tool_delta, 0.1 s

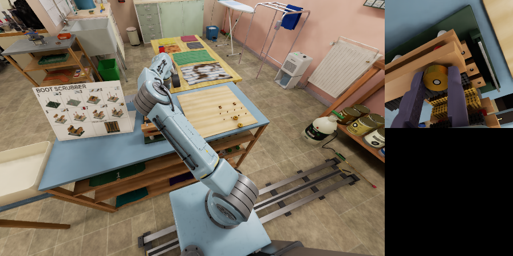R -152 518 672, 0 100 0, 100 0 -3, 27. Base. Head -19 52. Camera 665, 0 78 62, 100 0 0

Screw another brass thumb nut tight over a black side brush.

R496500500500499536473 B500500500
